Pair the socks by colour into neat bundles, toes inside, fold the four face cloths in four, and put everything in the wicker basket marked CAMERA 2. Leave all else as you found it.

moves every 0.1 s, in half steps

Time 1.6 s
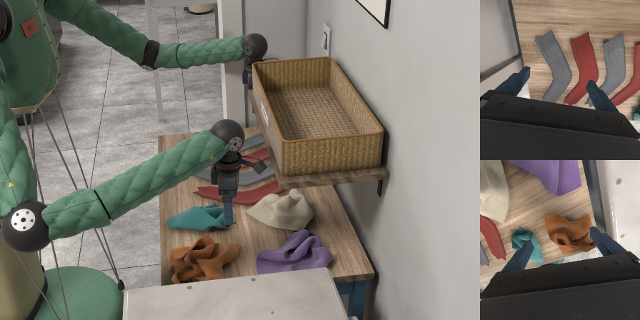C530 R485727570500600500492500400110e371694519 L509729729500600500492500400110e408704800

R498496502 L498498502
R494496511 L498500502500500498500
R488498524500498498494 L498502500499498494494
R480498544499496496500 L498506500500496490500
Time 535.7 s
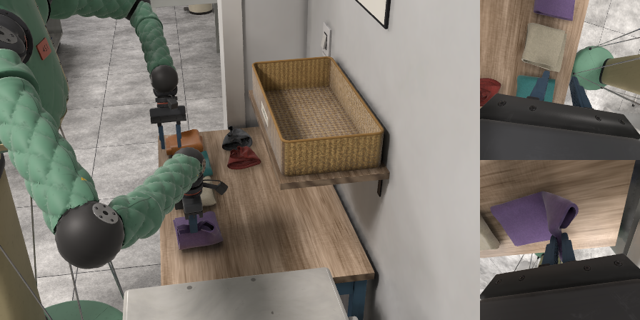C530 R458747579499600504517504402008e424657460 L438731663504593463401500489040e399655802

R490480548476500496500
R490486548476500496500
R492494548478500496500
R490502548476500496500
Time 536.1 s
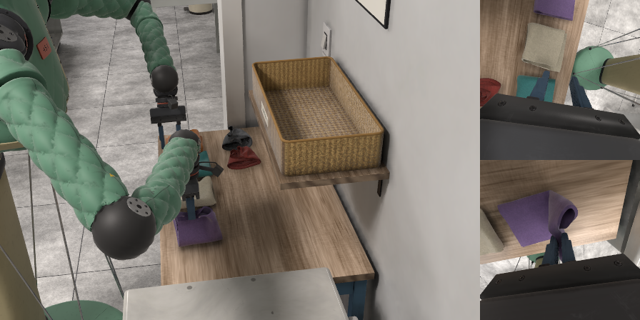C530 R457745589502599488517488402008e436664474 L438732664504593463401500489040e399655802

R488510548476500496500
R488514548478500496500e558536586
R490518544478500496500
R490518538480500496500
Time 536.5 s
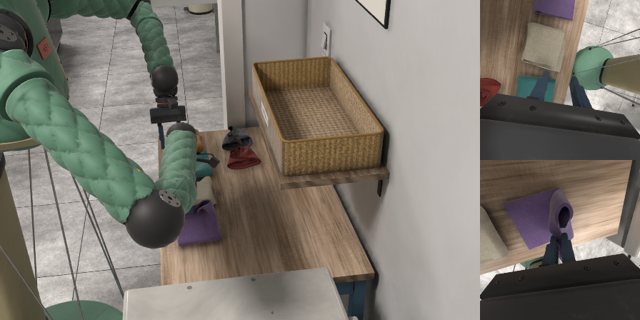C530 R455748599505596472516472406008e448672491 L438732664504593462401500489040e399655802

R490520534482500498500
R492522532484500498500
R494524528486500498500e526522560
R494524524488500496500e532506556
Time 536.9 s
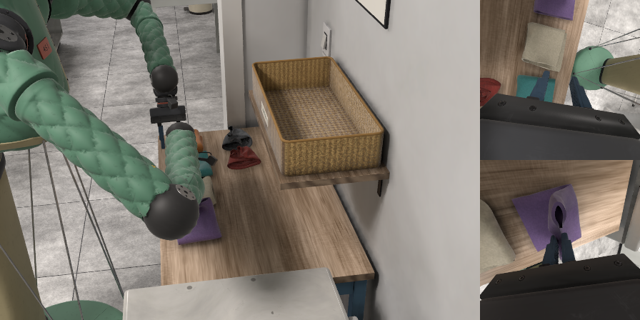C530 R453753606506592461516460410008e453678505 L438732664504593462401500489040e399655802

R494522516490500496500e532494550
R496520512490500498500e530492544
R498518508492500500500e524492538
R496520506494500500500e522492532
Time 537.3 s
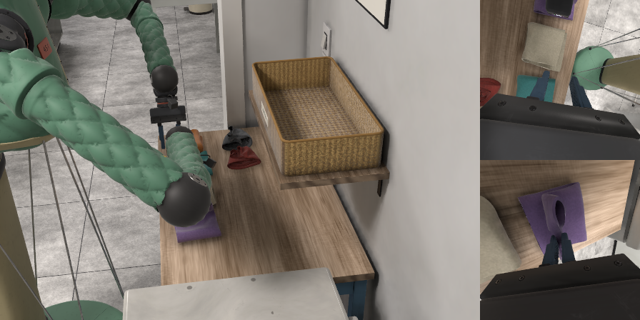C530 R453758609508589454515454413008e459677514 L438732664504593462401500489040e399655802

R498518504494500498500e520490528
R498516502e518490526
R498512500496500500500
R498508498
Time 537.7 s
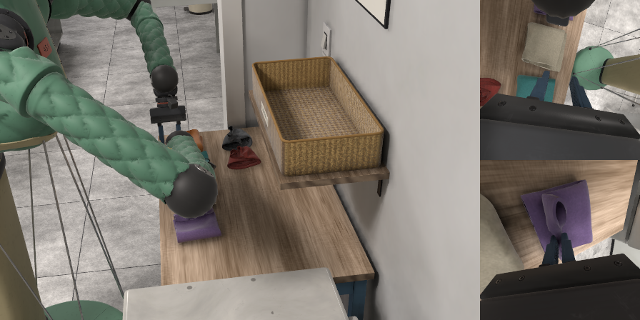C530 R453762610508587451515451414008e462675518 L438732664504593462401500489040e399655802

hold
hold
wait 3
R500500494
hold
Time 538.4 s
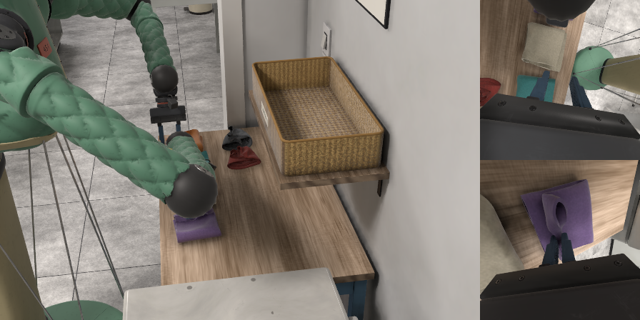C530 R453763610508587451515450415008e462675518 L438732664504593462401500489040e399655802

hold
hold
hold
R498498498500500500506
R498498498502500500510
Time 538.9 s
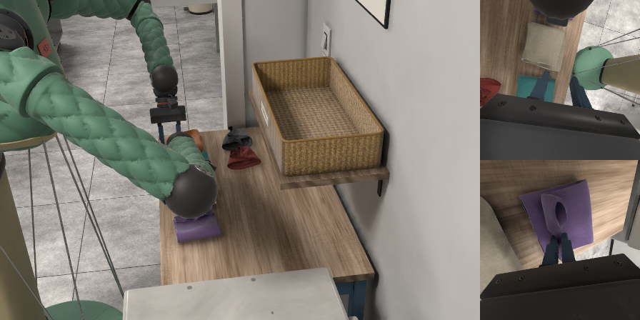C530 R453763610508587451515450414008e462675518 L438732664504593462401500489040e399655802

R498498500506500500505
R498496502508500500500
R498496504508500500500
R498498506510500502504
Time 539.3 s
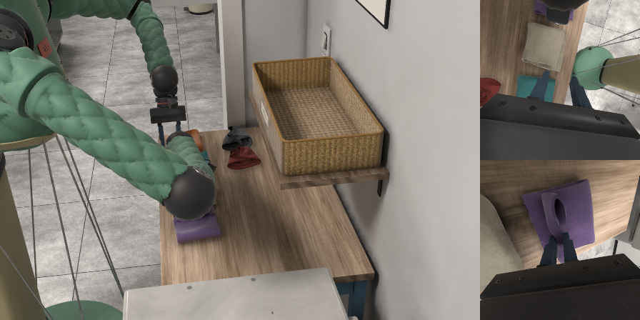C530 R453762611508589455515455412013e461675516 L438732664504593462401500489040e399655802

R498498512512500502500
R496498516512500502509
R494498520514500502500
R494498522514500502500
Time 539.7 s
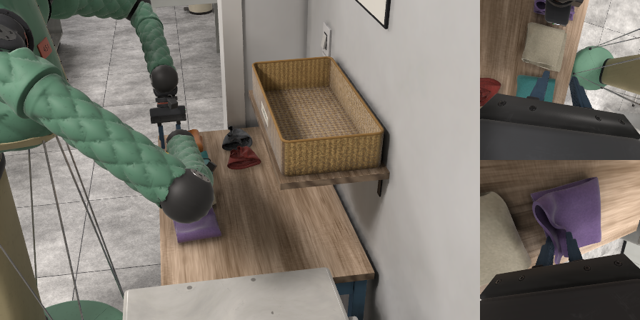C530 R452762614506593463516463408023e460676514 L438732664504593462401500489040e399655802

R494498522514500502500
R494496522514500502500e500498500
R496492520512500502500
R496488518512500502503
